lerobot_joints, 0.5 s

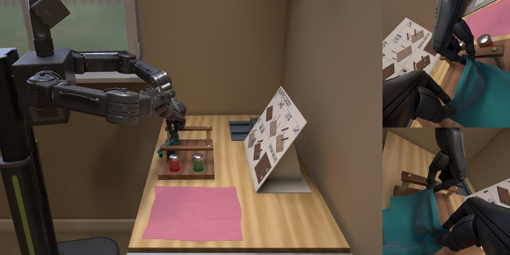R joints 89 43 -102 114 56 -51 50, 508 -77 122, -1 0 -100, 84 55 -1, 0, tips 15 30 105, 14 43 105, 5 38 53, -8 36 47, -18 35 43. L joints 81 33 -92 101 66 -51 26, 529 15 123, -1 1 -100, -66 75 1, 0, tips 13 -31 105, 15 -42 105, 5 -38 53, -8 -36 47, -18 -35 42. Torso joints 714. Base. Camera 329 -1410 700, 17 91 -38, 98 -19 -2
{"right_j1.pos": 88.8, "right_j2.pos": 43.3, "right_j3.pos": -102.3, "right_j4.pos": 113.6, "right_j5.pos": 56.2, "right_j6.pos": -51.4, "right_j7.pos": 50.3, "right_grip.pos": 0, "right_thumb_x.pos": 14.7, "right_thumb_y.pos": 30.0, "right_thumb_z.pos": 104.7, "right_index_x.pos": 14.4, "right_index_y.pos": 42.5, "right_index_z.pos": 105.4, "right_middle_x.pos": 5.1, "right_middle_y.pos": 37.8, "right_middle_z.pos": 52.9, "right_ring_x.pos": -8.3, "right_ring_y.pos": 35.8, "right_ring_z.pos": 47.1, "right_little_x.pos": -18.4, "right_little_y.pos": 35.4, "right_little_z.pos": 42.8, "left_j1.pos": 81.1, "left_j2.pos": 33.2, "left_j3.pos": -91.6, "left_j4.pos": 101.1, "left_j5.pos": 66.4, "left_j6.pos": -51.3, "left_j7.pos": 25.9, "left_grip.pos": 0, "left_thumb_x.pos": 13.0, "left_thumb_y.pos": -30.6, "left_thumb_z.pos": 104.9, "left_index_x.pos": 14.6, "left_index_y.pos": -42.1, "left_index_z.pos": 105.3, "left_middle_x.pos": 5.1, "left_middle_y.pos": -37.6, "left_middle_z.pos": 52.7, "left_ring_x.pos": -8.2, "left_ring_y.pos": -36.0, "left_ring_z.pos": 46.9, "left_little_x.pos": -18.3, "left_little_y.pos": -35.0, "left_little_z.pos": 42.4, "t1.pos": 713.7, "forward.pos": 0.0, "left.pos": 0.0, "turn_left.pos": 0.0}

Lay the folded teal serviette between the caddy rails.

{"right_j1.pos": 81.6, "right_j2.pos": 36.1, "right_j3.pos": -103.6, "right_j4.pos": 88.8, "right_j5.pos": 62.4, "right_j6.pos": -38.3, "right_j7.pos": 34.3, "right_grip.pos": 0, "right_thumb_x.pos": 14.4, "right_thumb_y.pos": 49.1, "right_thumb_z.pos": 97.0, "right_index_x.pos": 17.1, "right_index_y.pos": 23.7, "right_index_z.pos": 96.3, "right_middle_x.pos": 5.2, "right_middle_y.pos": 37.8, "right_middle_z.pos": 52.8, "right_ring_x.pos": -8.4, "right_ring_y.pos": 35.2, "right_ring_z.pos": 47.3, "right_little_x.pos": -18.0, "right_little_y.pos": 35.0, "right_little_z.pos": 42.8, "left_j1.pos": 74.4, "left_j2.pos": 19.6, "left_j3.pos": -91.1, "left_j4.pos": 71.0, "left_j5.pos": 73.8, "left_j6.pos": -42.5, "left_j7.pos": 6.5, "left_grip.pos": 0, "left_thumb_x.pos": 14.9, "left_thumb_y.pos": -50.6, "left_thumb_z.pos": 96.7, "left_index_x.pos": 17.5, "left_index_y.pos": -23.5, "left_index_z.pos": 96.3, "left_middle_x.pos": 5.2, "left_middle_y.pos": -37.1, "left_middle_z.pos": 53.0, "left_ring_x.pos": -8.3, "left_ring_y.pos": -35.5, "left_ring_z.pos": 47.2, "left_little_x.pos": -17.7, "left_little_y.pos": -34.2, "left_little_z.pos": 43.1, "t1.pos": 713.7, "forward.pos": 0.0, "left.pos": 0.1, "turn_left.pos": 0.0}
